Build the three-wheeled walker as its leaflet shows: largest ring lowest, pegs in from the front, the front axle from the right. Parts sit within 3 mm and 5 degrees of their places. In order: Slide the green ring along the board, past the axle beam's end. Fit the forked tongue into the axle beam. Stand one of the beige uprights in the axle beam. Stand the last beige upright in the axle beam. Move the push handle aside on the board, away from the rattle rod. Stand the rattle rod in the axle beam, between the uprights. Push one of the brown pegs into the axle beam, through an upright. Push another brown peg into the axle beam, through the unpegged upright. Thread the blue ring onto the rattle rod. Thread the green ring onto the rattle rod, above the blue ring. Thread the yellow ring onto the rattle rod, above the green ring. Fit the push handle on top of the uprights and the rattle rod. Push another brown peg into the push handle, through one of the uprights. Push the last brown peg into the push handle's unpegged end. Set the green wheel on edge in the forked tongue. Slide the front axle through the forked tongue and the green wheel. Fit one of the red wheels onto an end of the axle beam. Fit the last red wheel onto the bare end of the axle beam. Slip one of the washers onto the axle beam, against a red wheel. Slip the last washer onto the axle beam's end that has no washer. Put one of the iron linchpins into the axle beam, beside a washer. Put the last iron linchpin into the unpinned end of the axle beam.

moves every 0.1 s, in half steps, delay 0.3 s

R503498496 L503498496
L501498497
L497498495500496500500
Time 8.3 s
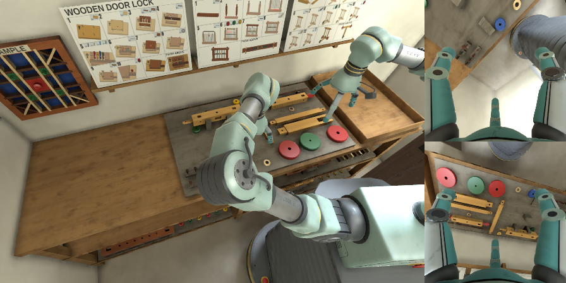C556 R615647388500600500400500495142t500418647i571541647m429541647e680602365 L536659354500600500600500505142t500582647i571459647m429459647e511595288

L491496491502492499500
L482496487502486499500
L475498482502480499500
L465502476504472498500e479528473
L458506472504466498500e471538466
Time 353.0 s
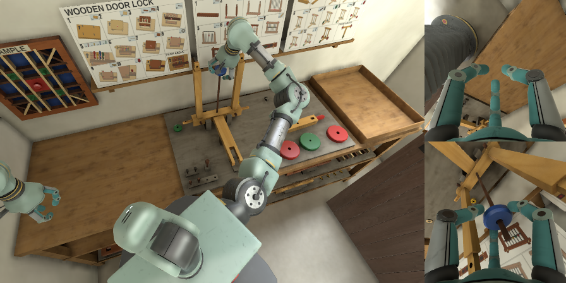C556 R514654441476589539452454575051t500469645i532514646m468515646e575633376 L371679301500600500400500503027t500522646i519489646m481489646e360625231

R502624495
R502630495
R502630495
R502630495
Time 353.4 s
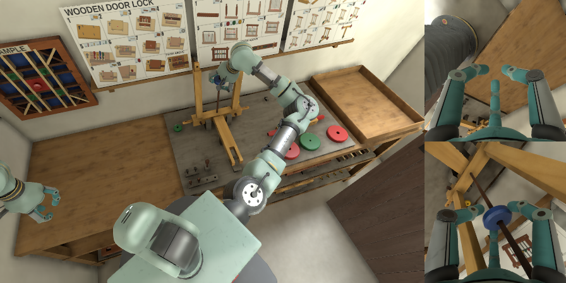C556 R514671441472585545454447571051t500470645i532514646m468515646e583641371 L371680301500600500400500503027t500522646i519489646m481489646e360625231

R503630496
R503630496
R503622496
R503610494
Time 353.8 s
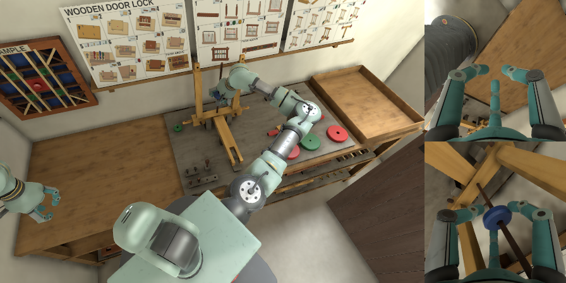C556 R514692441472585545454447571051t500470645i532515646m468515646e585645369 L371680301500600500400500503027t500522646i519489646m481489646e360625231

R503586494
R503560494
R503532494
R503514494
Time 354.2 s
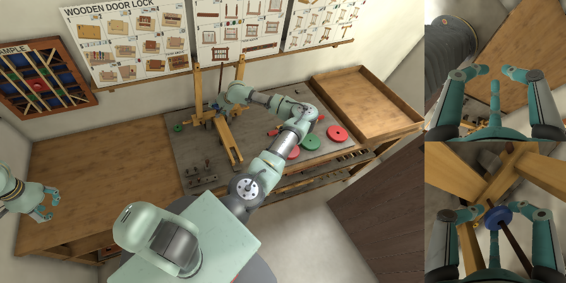C556 R514710441472585545454447571052t500470645i532516646m468517646e585648370 L371680301500600500400500503027t500522646i519489646m481489646e360625231

hold
hold
hold
hold
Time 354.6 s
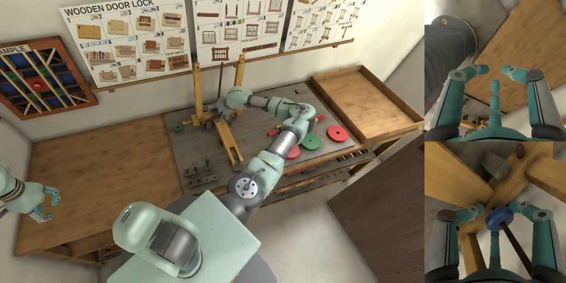C556 R514715441471584546454446570053t500470645i532518646m467518646e584648370 L371680301500600500400500503027t500522646i519489646m481489646e360625231

hold
R501496497500500500500
hold
hold
hold
R501496497500500500500
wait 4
R502496495t500499500i491496498m509496498
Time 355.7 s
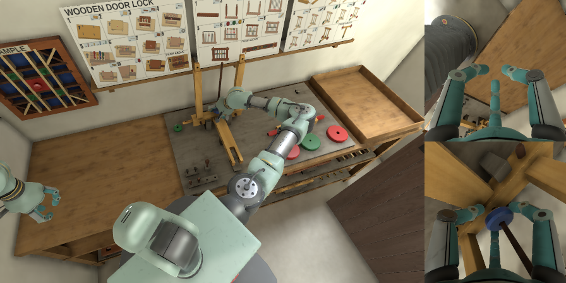C556 R513715441471584546453446570053t500469645i532517646m467517646e584648370 L371680301500600500400500503027t500522646i519489646m481489646e360625231

R503498494499502498500t500495501i497499499m504499499
R505498493t500490501i503503500m498503500
Rt500490502i505504501m496504501
Rt500493501i505503500
Ri503502500
Rt500494501i501501500
hold
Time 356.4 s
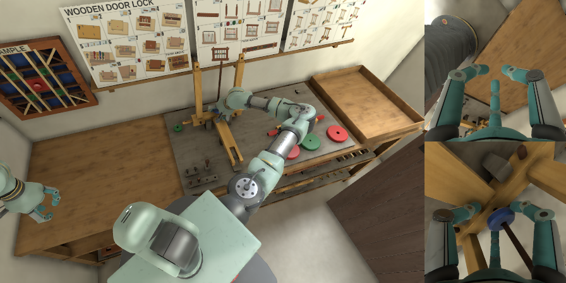C556 R514715441471584545454446570064t500462646i535520647m464520647e584648370 L371680301500600500400500503027t500522646i519489646m481489646e360625231

Rt500494501
Rt500493501
hold
Rt500493501
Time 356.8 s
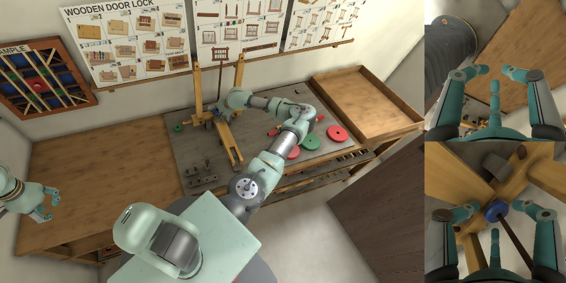C556 R514715441472584545454446571067t500460646i537522647m463521647e584648370 L371680301500600500400500503027t500522646i519489646m481489646e360625231

R504496491t500492501
R510490481
R521480466t500492501
R531468452t500493501
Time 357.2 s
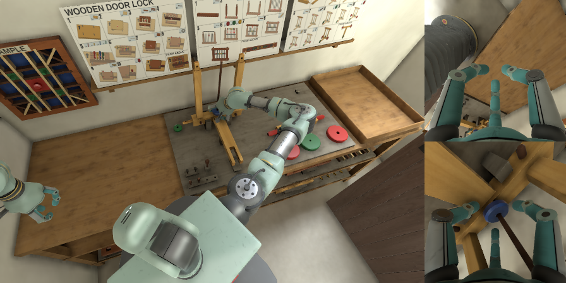C556 R514715441471584545454446571068t500460646i537522647m463521647e584648370 L371680301500600500400500503027t500522646i519489646m481489646e360625231

R526460443499500498500t500503500i497498500m504498499
R511462440500498496500t500512498i490494498m510494497
R473470444496496488500t500503499i499500500m501500500
R426482451494494480500t500501500m497502501
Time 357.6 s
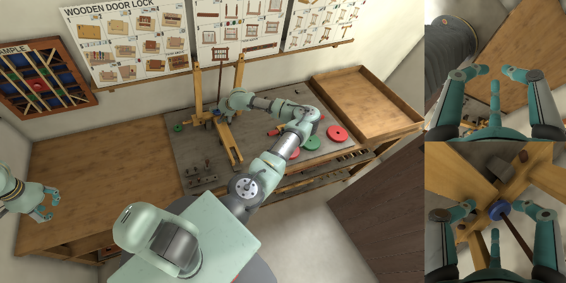C556 R517712436472584545454447571073t500452647i537521647m463521647e590648365 L371680301500600500400500503027t500522646i519489646m481489646e360625231

R388488455490492476500t500498501
R370488451488492473500
R366486444483494473500i501500500e364484590 Le499504503
R366482439482498474500e352472583
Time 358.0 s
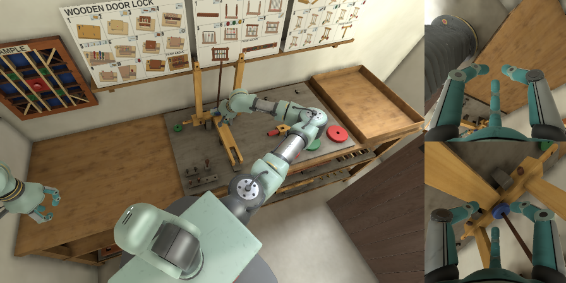C556 R513708427476587543449451571065t500459646i534520646m466520647e585647369 L371679300500600500400500503027t500522646i519489646m481489646e360625231

R369488445476502476500e341472575
R368502456470504477500e324474566
R373528481466508482500
R382552512464510487500
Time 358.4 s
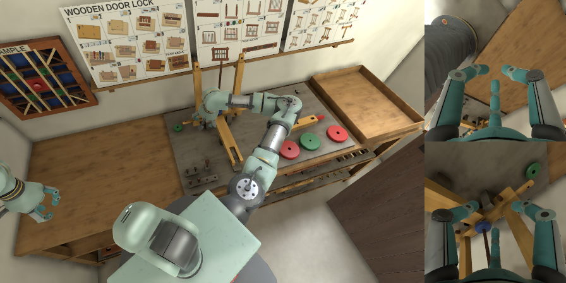C556 R492707419488593534441466573067t500458647i536521647m464521647e564644383 L371680301500600500400500503027t500522646i519489646m481489646e359625231

R399574540464510492500
R416588560467510497500
R435584561473508501500
R456570553480506501500
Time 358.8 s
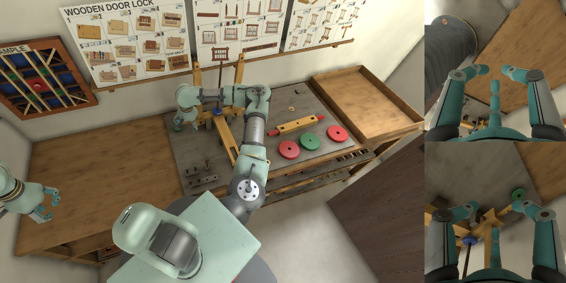C556 R472712416499599516441486580067t500458647i536521647m464521647e538644390 L371680300500600500400500503027t500522646i519489646m481489646e359625231

R473546535489504501500
R487524518
hold
R501498502501500502500
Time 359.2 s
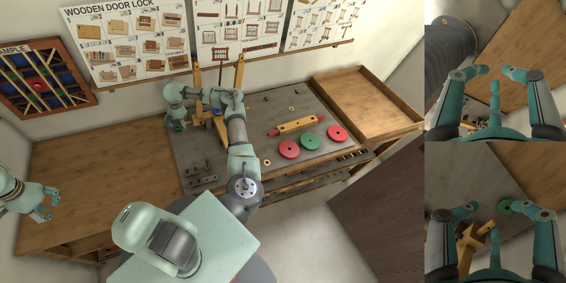C556 R461725425501600501445500583067t500458647i536521647m464521647e520652390 L371680301500600500400500503027t500522646i519489646m481489646e359625231

R502496499
hold
hold
hold
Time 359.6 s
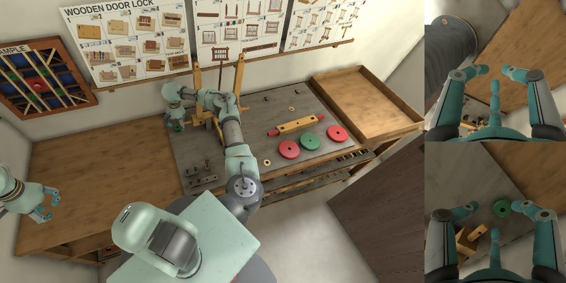C556 R460727427501600499445501584067t500458647i536521647m464521647e519653390 L371680300500600500400500503027t500522646i519489646m481489646e359625231

R502498499
R503498501
hold
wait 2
R499514498
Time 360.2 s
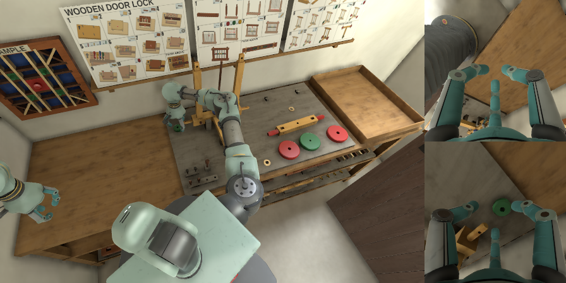C556 R460727427500600500445500584067t500458647i536521647m464521647e519653390 L371680300500600500400500503027t500522646i519489646m481489646e359625231

R499532498
R499550498
R500556500
R502550499
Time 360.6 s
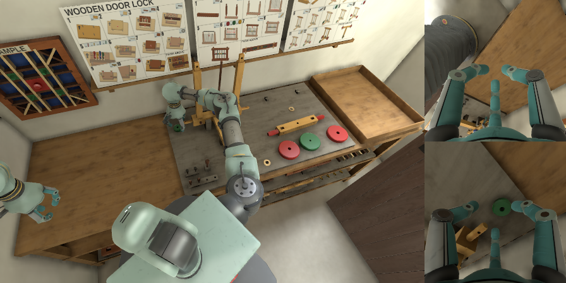C556 R460729427500600500445500584067t500458647i536521647m464521647e518655390 L371680300500600500400500503027t500522646i519489646m481489646e359625231

R502538499
R501522497
hold
hold
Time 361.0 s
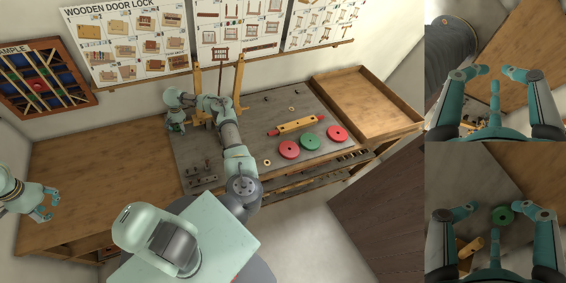C556 R460738428500600499445501584067t500458647i536521647m464521647e516660389 L371680300500600500400500503027t500522646i519489646m481489646e359625231

Rt500505500i496498500m504498500
Rt500513500i490494500m511494500
Rt500513500i490494500m511494500
Rt500503499i497499499m503498499
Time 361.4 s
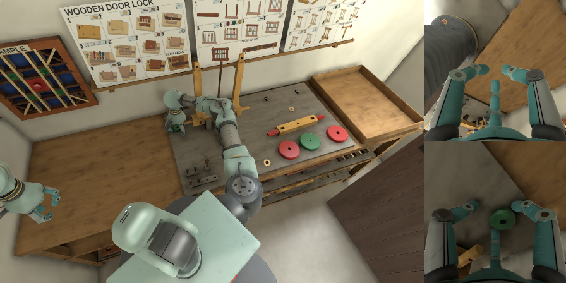C556 R460739428500600500445500584065t500460647i535520647m465520647e516661389 L371680300500600500400500503027t500522646i519489646m481489646e359625231

Rt500501498i495498498m505497497
Rt500504497i490496496m510495496
Rt500507498i488494496m512494496
hold
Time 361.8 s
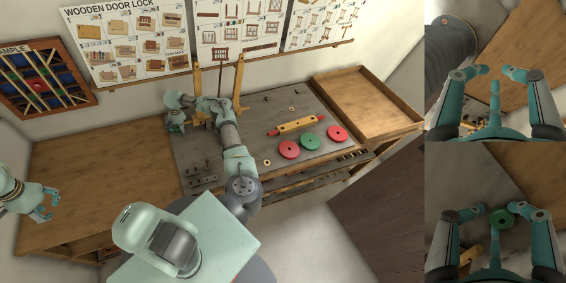C556 R459739428500600500445500584050t500469646i530516646m470516646e516661389 L371680300500600500400500503027t500522646i519489646m481489646e359625231

hold
hold
hold
hold
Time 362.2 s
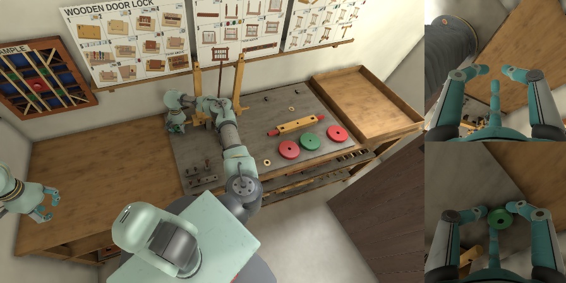C556 R460739428500600500445500584043t500476644i530513645m471512646e516661389 L371680300500600500400500503027t500522646i519489646m481489646e359625231

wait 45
R503482496
R503464496
R503434496503502501500
R504408495503504501500
R507382492504506500500
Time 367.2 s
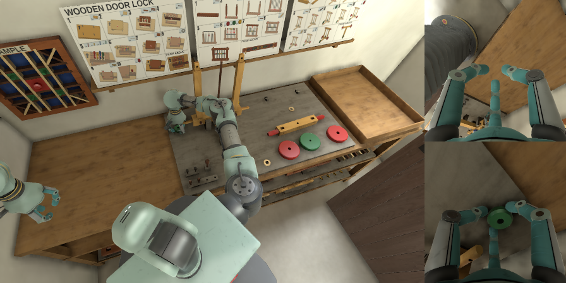C556 R460738428500600500445500584042t500476644i530512645m471512646e516660389 L371680300500600500400500503027t500522646i519489646m481489646e359625231

R511364487504508500500
R515356481504510500500
R521354475506512499500e534416500
R528356467506512499500e535412497
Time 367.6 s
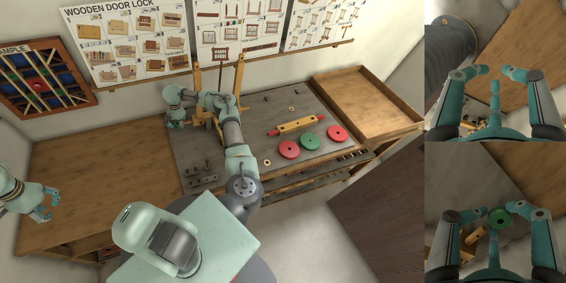C556 R460724427500600501447499585042t500476644i530512645m471512646e521651390 L371680300500600500400500503027t500522646i519489646m481489646e359625231

R536358461506514499500e544414493
R545366452506516499500
R554372444504518500500
R568380439504520500500
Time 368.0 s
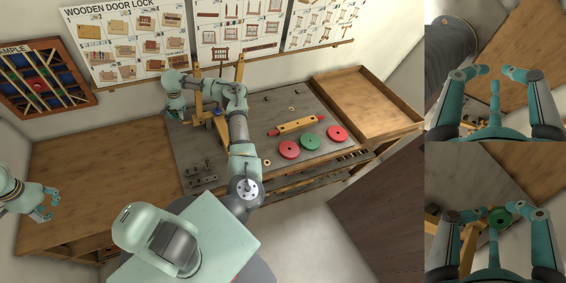C556 R463701424500600505452496588042t500476644i530512645m471512646e529637390 L371680300500600500400500503027t500522646i519489646m481489646e359625231

R581390439504522500500
R594400446504522503500
R605408456504524503500
R614412476501524502500
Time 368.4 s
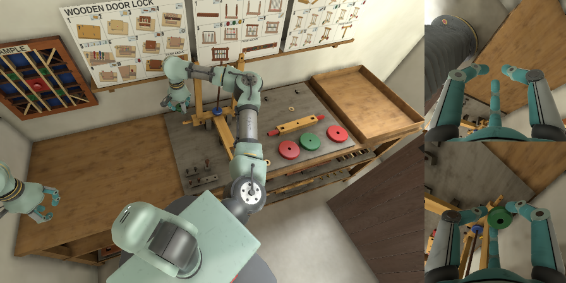C556 R472681415500600509461492592042t500476644i530512645m471512646e541625387 L371680300500600500400500503027t500522646i519489646m481489646e359625231

R617414499499524503500
R613416526498522501500
R607416548498520501500
R596416567496518502500
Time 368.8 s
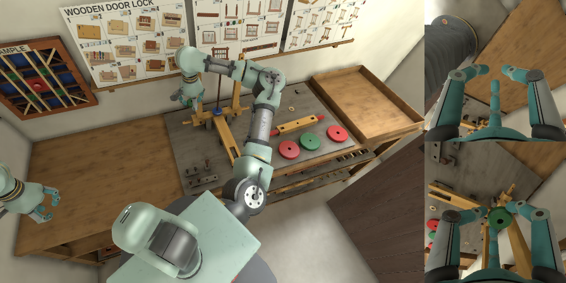C556 R489667409500599511474490596042t500476644i530512645m471512646e557620381 L371680300500600500400500503027t500522646i519489646m481489646e359625231

R588416580496516502500
R579414590496514502500
R572416593498514501500
R562420592500512500500
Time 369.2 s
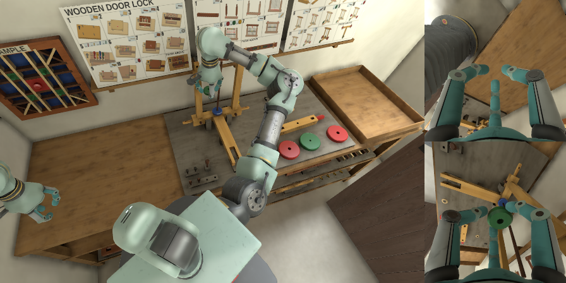C556 R505654417499600509485491598042t500476644i530512645m471512646e563618378 L371680301500600500400500503027t500522646i519489646m481489646e359625231

R553428583500510500500
R538444564
R526460541500504500500
R513478520
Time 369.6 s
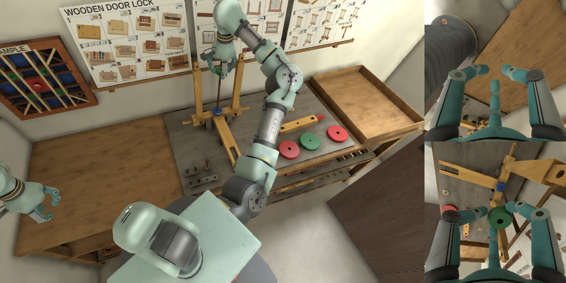C556 R517641433499600508492492599042t500476644i530512645m471512646e556611378 L371680301500600500400500503027t500522646i519489646m481489646e359625231

R506488508502502499500
R502494499
hold
hold
